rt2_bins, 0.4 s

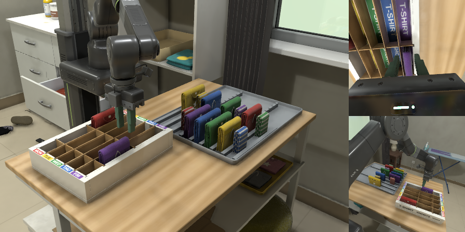R 614 -360 144, 0 -1 -100, 100 5 0, 34. Base. Camera 1324 -944 638, -59 66 -45, 74 67 1

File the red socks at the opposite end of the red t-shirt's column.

0 125 198 133 129 127 126 175 128 128 128
